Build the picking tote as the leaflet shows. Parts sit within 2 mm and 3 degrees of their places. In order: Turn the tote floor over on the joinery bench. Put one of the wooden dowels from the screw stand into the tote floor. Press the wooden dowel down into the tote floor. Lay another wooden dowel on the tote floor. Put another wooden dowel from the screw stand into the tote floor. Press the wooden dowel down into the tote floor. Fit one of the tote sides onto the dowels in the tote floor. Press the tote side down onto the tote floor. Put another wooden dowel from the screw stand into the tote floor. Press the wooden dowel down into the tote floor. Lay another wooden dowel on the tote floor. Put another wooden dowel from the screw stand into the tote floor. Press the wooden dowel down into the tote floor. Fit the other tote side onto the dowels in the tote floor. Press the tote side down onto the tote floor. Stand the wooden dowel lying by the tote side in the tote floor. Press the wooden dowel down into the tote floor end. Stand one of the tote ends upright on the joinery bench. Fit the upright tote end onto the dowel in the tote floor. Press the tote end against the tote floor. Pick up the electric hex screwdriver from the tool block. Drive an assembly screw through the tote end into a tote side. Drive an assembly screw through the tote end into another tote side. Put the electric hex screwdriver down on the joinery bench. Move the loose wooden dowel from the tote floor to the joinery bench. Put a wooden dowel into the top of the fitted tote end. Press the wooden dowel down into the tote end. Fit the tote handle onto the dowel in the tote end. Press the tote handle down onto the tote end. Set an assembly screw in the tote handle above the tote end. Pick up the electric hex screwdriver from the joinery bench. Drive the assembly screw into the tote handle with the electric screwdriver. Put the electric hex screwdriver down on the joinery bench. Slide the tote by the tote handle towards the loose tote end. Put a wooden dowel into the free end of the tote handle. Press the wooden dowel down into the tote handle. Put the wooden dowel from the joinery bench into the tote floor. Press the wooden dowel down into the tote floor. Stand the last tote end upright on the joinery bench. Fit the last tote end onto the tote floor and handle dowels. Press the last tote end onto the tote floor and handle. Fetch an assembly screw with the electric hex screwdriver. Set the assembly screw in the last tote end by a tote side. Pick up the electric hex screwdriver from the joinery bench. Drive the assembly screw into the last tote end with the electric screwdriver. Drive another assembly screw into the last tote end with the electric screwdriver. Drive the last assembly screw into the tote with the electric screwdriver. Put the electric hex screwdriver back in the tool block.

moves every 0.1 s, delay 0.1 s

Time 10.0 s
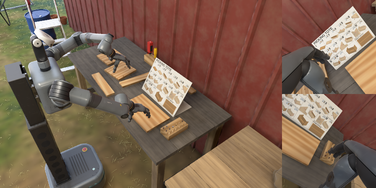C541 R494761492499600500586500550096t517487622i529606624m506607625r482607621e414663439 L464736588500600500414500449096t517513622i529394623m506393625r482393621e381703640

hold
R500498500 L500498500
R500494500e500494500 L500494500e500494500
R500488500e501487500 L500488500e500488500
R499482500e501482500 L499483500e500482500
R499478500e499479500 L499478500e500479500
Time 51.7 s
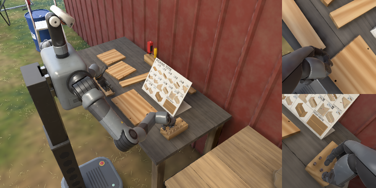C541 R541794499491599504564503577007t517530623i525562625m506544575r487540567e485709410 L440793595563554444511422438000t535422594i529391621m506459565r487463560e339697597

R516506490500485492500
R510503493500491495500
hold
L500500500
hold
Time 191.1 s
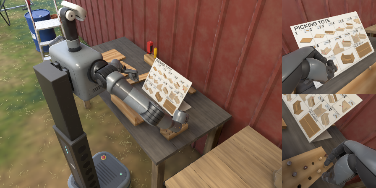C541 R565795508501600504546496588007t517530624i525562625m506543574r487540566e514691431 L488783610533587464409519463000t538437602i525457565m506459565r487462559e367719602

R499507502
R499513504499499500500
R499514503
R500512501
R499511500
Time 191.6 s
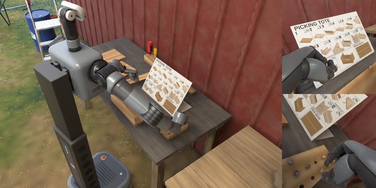C541 R565800509500600503546497589007t517530624i525562625m506543574r487540566e514694433 L488783610533587464409519463000t538437602i525457565m506459565r487462559e367719602

R500509500
R500506500
hold
hold
Rt500504500i500498500
Rt500506500i499495500
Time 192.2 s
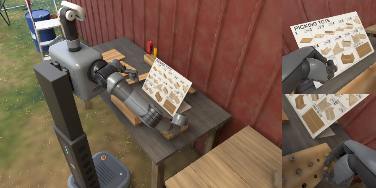C541 R565804509501600503546497589007t517530624i525562625m506543574r487540566e513698434 L488783610533587464409519463000t538437602i525457565m506459565r487462559e367719602

Rt500506500
Rt500506500i499495500
Rt500506500i499495500
Rt500506500
Rt501504498i500496498
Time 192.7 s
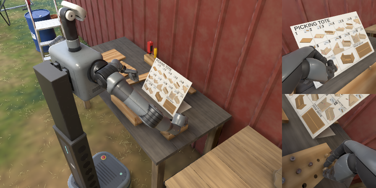C541 R565804509501600504546497589000t516537625i524557626m506543574r487540566e513698434 L488783610533587464409519463000t538437602i525457565m506459565r487462559e367719602

Rt502507497i500493497m500500497r500500497
hold
Rt501508498i499492498m500500497r500500497
Ri499492497m500500497r500500497
hold
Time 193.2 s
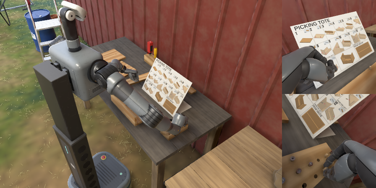C541 R565804509501600504546497589000t516538624i524556625m506544571r487540563e513698434 L488783610533587464409519463000t538437602i525457565m506459565r487462559e367719602

Rt502508498m500500497r500500497
hold
Rt503508498m500500497r500501498
hold
R500499500
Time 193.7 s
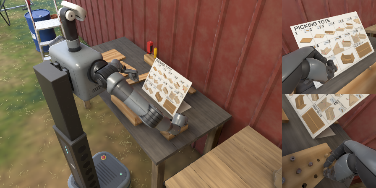C541 R565804509501600504546497589000t515538624i524555625m506544566r487541559e513698434 L488783610533587464409519463000t538437602i525457565m506459565r487462559e367719602

R500495500t503508498m500501499r500501499
R499491500
R499489500
R500489499
R500486500
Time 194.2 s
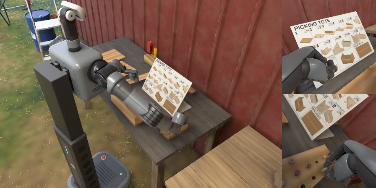C541 R564800509501600503546497589000t515538624i524556625m506544565r487542558e514695433 L488783609533587464409519463000t538437602i525457565m506459565r487462559e367719602

R500485501
R500490500
hold
Rt504508498
hold
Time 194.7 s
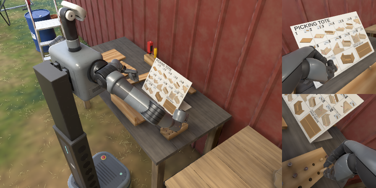C541 R565795509501600503546497589000t515538624i524556625m506545565r487542558e515690432 L488783610533587464409519463000t538437602i525457565m506459565r487462559e367719602

hold
hold
hold
R501500501
hold
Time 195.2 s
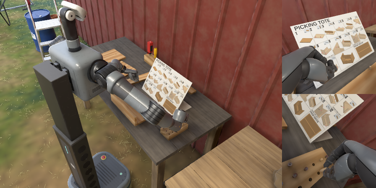C541 R565795509501600503546497589000t516538624i524556625m506545565r487542558e515690432 L488783609533587464409519463000t538437602i525457565m506459565r487462559e367719602

hold
hold
R486497518500498500500 L482488510504504502500
R473494536500497500500 L465477520507507504500
R468492544500496499500 L458473525508509504500
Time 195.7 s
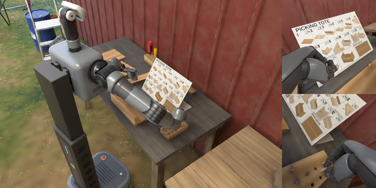C541 R561795514500600504544496590000t516538624i524556625m506545565r487542558e516690433 L483780612530589467407519468000t538437602i525457565m506459565r487462559e365716604

R468491543500496499500 L457473525508509504500
R468492543500496500500 L458472525508509505500
R469493541500496501500 L459472523508509505500
R470494541500495501500e514497527 L459472522508509505500
R469495542501495500500e513500530 L459472523508509505500
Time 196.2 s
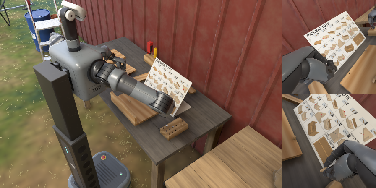C541 R543791537500600504537496593000t516538624i524556625m506545565r487542558e524686444 L460766626518596477402515485000t538437602i525457565m506459565r487462559e350691613

R468496543501496500500e510505530 L458473524508510505500
R468498543500496500500e508508532 L458473524508510505500
R469501543500496500500 L458472523508509505500
R470503542500496500500 L458472523509509505500
R470505541500496500500 L458473523509509505500
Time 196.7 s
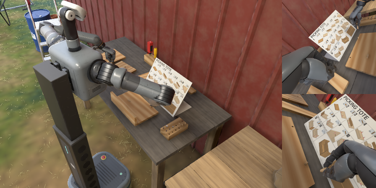C541 R526790561500600504529496595000t516538624i524556625m506545565r487542558e529689462 L437751638506599491400507503000t538437602i525457565m506459565r487462559e339670611

R469507542501496500500 L461474521508509505500
R469509542501496500500e495517540 L476483514
R470511541500496500500 L492494505501502501500
R470513542500496500500
R470514542500496500500
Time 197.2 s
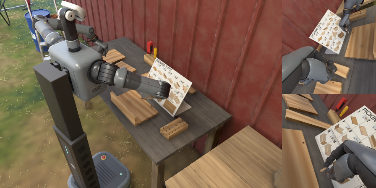C541 R509795583499600504522496598000t516538624i524556625m506545565r487542558e527698483 L424743646501600501401501514000t538437602i525457565m506459565r487462559e334657606

R470513541501496500500 L500500500
R470513541501496500500e477514540
R470513541501496500500e474512541
R472512538501496500500
R482507523
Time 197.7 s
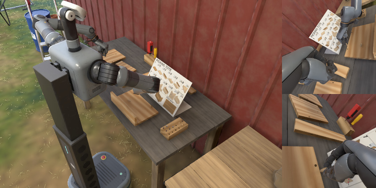C541 R492803606499600505514495599000t516538624i524556625m506545565r487542558e515707505 L424743646500600501401500514000t538437602i525457565m506459565r487462559e334657606

R494502508500499500500
hold
hold
hold
hold
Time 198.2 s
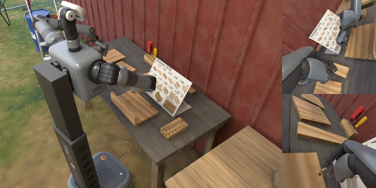C541 R490804610499600505512495599000t516538624i524556625m506545565r487542558e510709511 L424743646500600501401500514000t538437602i525458565m506459565r487462559e334657606

L499501501
L499501501
hold
hold
R500503499499500503500
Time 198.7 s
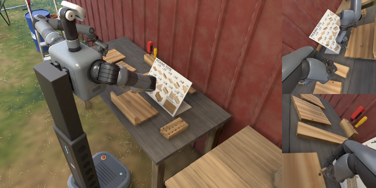C541 R489804610499600505512495599000t516538624i524556625m506545565r487542558e510709511 L423743646501600500401500514000t538437602i525457565m506459565r487462559e334657606

R500506499498501506500
R500504499
R500502499
R500503500
R500505500
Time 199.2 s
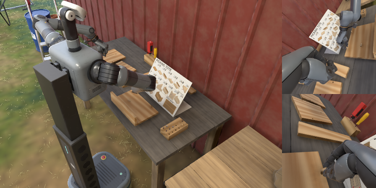C541 R489806609493600503513498599000t516538624i524556625m506545565r487542558e510709511 L423743646501600500401500514000t538437602i525457565m506459565r487462559e334657606

R499505500
R500505499
R500505499
Rt500505498i500496499
hold
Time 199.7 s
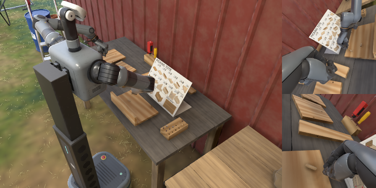C541 R489808609493600503513498599000t518541623i524552624m506545565r487542558e508711511 L423743646501600500401500514000t538437602i525458565m506459565r487462559e334657606

hold
hold
hold
R514493484500501500500
R527486468500503500500t501501499i500499499m500500502r500499502
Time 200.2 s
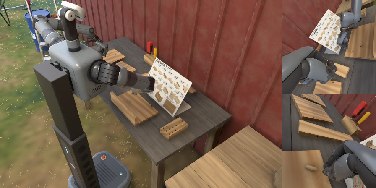C541 R489808609493600503513498599000t517541623i524552624m506545565r487542558e508711511 L423743646501600500401500514000t538437602i525457565m506459565r487462559e334657606

R532483462500504500500t500494500i500506500m500500506r500499505e531484463
R531483462500504499500t500490501i501510501m500499508r500498507e527482464
R531482462500504499500t500490501m500499507r500500506e523482463
R530483463500504500500m500500504r500500504e520481463
R530484464500504500500i500502500r500500502
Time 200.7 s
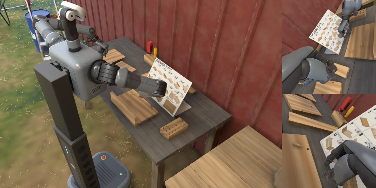C541 R507798588495600504521497598004t517532624i525561625m506543574r487541565e523703492 L424743646501600500401500514000t538437602i525458565m506459565r487462559e334657606

R531486463499504499500
R532487462499504499500
R532489462500504500500
R531492462500504500500
R531495462500504499500e501485469
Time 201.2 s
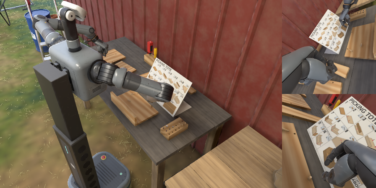C541 R525791568497600504528497596007t517530624i525563625m506544575r487540567e529693472 L424743646501600500401500514000t538437602i525458565m506459565r487462559e334657606

R531497463500504499500
R532500462499504499500
R532502462499504500500
R533504461500504500500
R533506461500505499500
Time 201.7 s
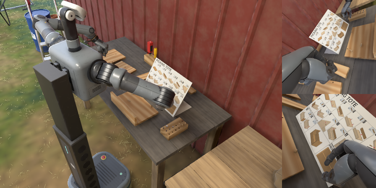C541 R542791548498600504536497593007t517530624i525563625m506544575r487540567e528687456 L423743646501600500401500514000t538437602i525458565m506459565r487462559e334657606

R532507460500505499500
R532507461500504499500
R533507461500504499500
R532508462500504499500
R530507464500504499500
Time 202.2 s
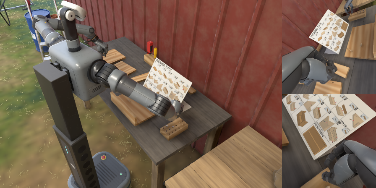C541 R560794526500600504543496590007t517530624i525563625m506544575r487540567e523689443 L423743646501600500401501514000t538437602i525458565m506459565r487462559e334657606

R518504478
R506502493
hold
R500499501
R499500501
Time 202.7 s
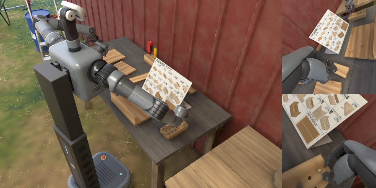C541 R567796518501600504546496589007t517530624i525563625m506544575r487540567e520691439 L424743646501600500401500514000t538437602i525458565m506459565r487462559e334657606

R498505502
R497510503
R498511503
R499510502
R500508500
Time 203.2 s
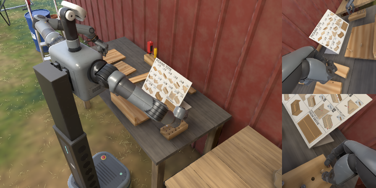C541 R566800520501600504546496589007t517530624i525563625m506544575r487540567e519694440 L424743646501600500401500514000t538437602i525458565m506459565r487462559e334657606

R500508500
R500508500
R500507500
R500504500
R500502499
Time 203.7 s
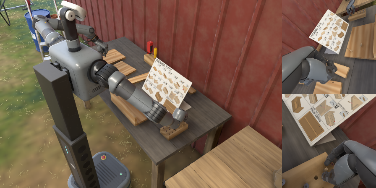C541 R566804520501600504546496589007t517530624i525563625m506544575r487540567e518699442 L423743646501600500401500514000t538437602i525457565m506459565r487462559e334657606

R500502499500501500500
hold
hold
R500500500
R500499500
hold
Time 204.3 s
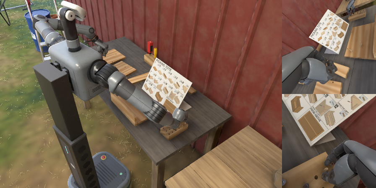C541 R566804520501600504546496589007t517530624i525563625m506544575r487540567e518698442 L423743646501600500401500514000t538437602i525458565m506459565r487462559e334657606

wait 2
Rt500506500i500496500
hold
Rt500506500i500496500
Rt500505500i500496500
Rt500505500i500496500
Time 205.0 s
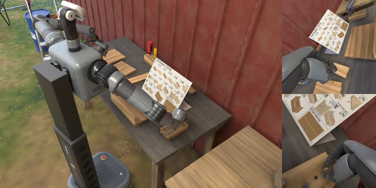C541 R566804520501600504546496588000t517536624i525559625m506544575r487540567e518698441 L423743646501600500401500514000t538437602i525457565m506459565r487462559e334657606

Rt500502500i500495500
Rt501504499i500497499m500500499r500500499
Rt501507497i499494497m500500497r500500497
hold
Rt501509498i499492498m500500497r500500497
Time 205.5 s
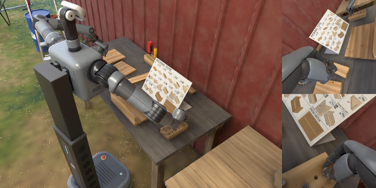C541 R566804520501600504546496588000t516538624i524556625m506544573r487540565e518698441 L423743646501600500401500514000t538437602i525458565m506459565r487462559e334657606

Rt502508498m500500497r500500497
Rm500500497r500500497
Rm500500497r500500497
hold
Rm500500497r500501498
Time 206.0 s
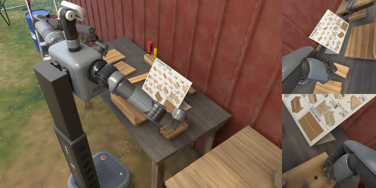C541 R566804520501600504546496588000t516539624i524556626m506544568r487540560e518698441 L423743646501600500401500514000t538437602i525458565m506459565r487462559e334657606

hold
R500498499
R500494499i499492497m500500499r500501499
R500490500t503507498i500493497
R500488501t503505499i500495498m500500501r500500501
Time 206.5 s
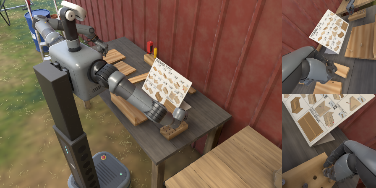C541 R566802519501600504546496588000t516539624i524556625m506544566r487542558e518697441 L424743646501600500401500514000t538437602i525458565m506459565r487462559e334657606

R500487500
R500485500m500500502r500499502
R500487500
hold
hold
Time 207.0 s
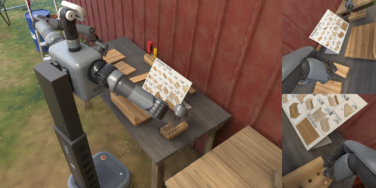C541 R566795520501600504546496588000t517538624i524556625m506544568r487541560e520690439 L423743646501600500401500514000t538437602i525458565m506459565r487462559e334657606

R500500500
hold
R492498509500499500500
R478495527500497500500
R468492540500495499500
R465491542500495499500e512493519
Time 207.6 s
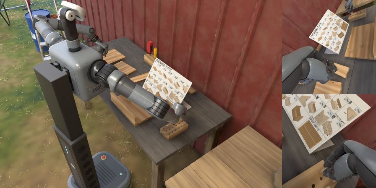C541 R562794525501600504545496589000t517538624i524556625m506544568r487541560e522689441 L424743646500600501401500514000t538437602i525457565m506459565r487462559e334657606

R464492542500495500500e512494521
R465492542501496500500e511497523
R465493541501496500500e510500526
R466494541500495500500t502506498i500494498m500500501e509503529
R465497542500495500500e506508529
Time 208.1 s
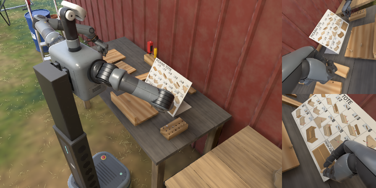C541 R542790548502600505537495593000t517538624i524556625m506544568r487541560e527688453 L423743646500600500401500514000t538437602i525458565m506459565r487462559e334657606

R465500541500495500500m500500499e504511531
R465502541500495499500m500500499e502513533
R466504541501496499500e500514535
R467506541501496500500e496517536
R467509541500495500500e493519537
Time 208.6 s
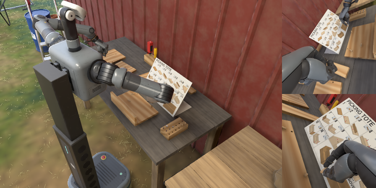C541 R523790570502600505528494596000t517538624i524556625m506544567r487541560e529694471 L423743646500600500401500514000t538437602i525458565m506459565r487462559e334657606

R466511541500495500500t502507498i500493497r500501499e489520538
R466513541501496499500e486520539
R466514540501496499500t502508498i499492497m500500499
R466514540501495500500m500500498r500500499
R466514540501495500500
